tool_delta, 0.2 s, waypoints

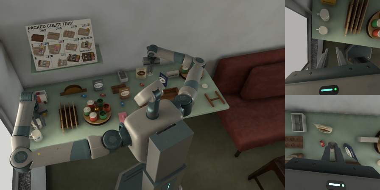R 110 1422 1505, -3 98 19, 98 0 17, 16. L -579 1318 889, 0 100 0, 84 0 54, 30. Base. Camera 1558, 3 75 66, 100 -4 0

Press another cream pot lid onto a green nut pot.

R452448478501499500492 L500500500 B500500500
